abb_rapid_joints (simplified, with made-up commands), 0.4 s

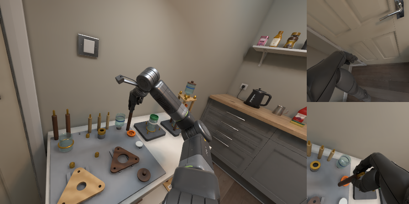R joints -8 84 58 109 61 -104 53, 414 -570 212, 3 -1 -100, 64 -77 2, 10, tips 16 34 124, 22 59 127, 4 58 127, -10 40 66, -21 39 60. L joints 124 16 -53 77 64 -115 50, 568 79 383, 0 0 -100, -100 0 0, 96, tips 15 12 123, 21 -106 124, 4 -106 125, -13 -107 122, -28 -104 102. Torso joints 129. Base. Head -68 17. Camera 163 -89 495, 27 -89 -38, -90 -37 23
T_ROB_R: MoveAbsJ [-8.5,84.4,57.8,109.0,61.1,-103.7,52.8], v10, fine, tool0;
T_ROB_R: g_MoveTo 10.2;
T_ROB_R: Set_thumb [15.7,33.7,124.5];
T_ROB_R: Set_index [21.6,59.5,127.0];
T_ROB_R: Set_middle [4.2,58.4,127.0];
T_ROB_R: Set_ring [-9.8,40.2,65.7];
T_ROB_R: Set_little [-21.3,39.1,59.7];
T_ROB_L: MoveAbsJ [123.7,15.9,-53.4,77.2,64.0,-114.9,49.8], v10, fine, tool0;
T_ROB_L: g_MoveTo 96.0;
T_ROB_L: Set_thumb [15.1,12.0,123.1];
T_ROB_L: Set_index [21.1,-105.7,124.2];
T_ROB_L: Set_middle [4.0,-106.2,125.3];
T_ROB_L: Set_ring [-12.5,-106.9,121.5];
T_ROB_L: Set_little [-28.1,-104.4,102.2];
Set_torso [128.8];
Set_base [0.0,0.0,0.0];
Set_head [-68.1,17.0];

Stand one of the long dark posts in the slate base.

T_ROB_R: MoveAbsJ [-9.1,72.7,71.6,105.9,54.0,-107.9,32.3], v300, fine, tool0;
T_ROB_R: g_MoveTo 0.0;
T_ROB_R: Set_thumb [14.9,42.1,122.0];
T_ROB_R: Set_index [21.2,56.1,126.1];
T_ROB_R: Set_middle [4.5,53.2,124.8];
T_ROB_R: Set_little [-20.6,38.8,59.5];
Set_head [-68.0,17.1];
